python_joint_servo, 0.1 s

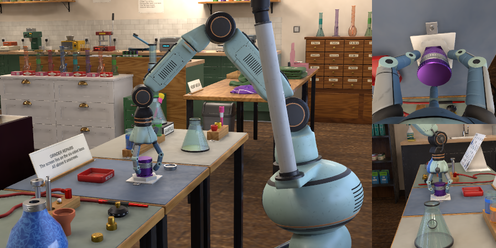R joints -33 23 103 -9 44 -119, 392 263 46, 0 0 -100, -92 39 0, 63, tips 0 -39 146, 34 20 147, -34 19 146. Torso joints 144. Base. Camera -682 1743 539, 51 -84 -18, -86 -52 -1
arm.servo_j([-0.573, 0.405, 1.803, -0.156, 0.764, -2.069])
arm.gripper.move(0.063)
arm.move_thumb(0.000, -0.039, 0.146)
arm.move_index(0.034, 0.020, 0.147)
arm.move_middle(-0.034, 0.019, 0.146)
torso.move(0.144)
base.move(0.000, 0.000, 0.000)

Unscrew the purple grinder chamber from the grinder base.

arm.servo_j([-0.570, 0.403, 1.805, -0.148, 0.760, -1.572])
arm.gripper.move(0.064)
arm.move_thumb(0.000, -0.040, 0.147)
arm.move_index(0.035, 0.021, 0.147)
arm.move_middle(-0.035, 0.020, 0.147)
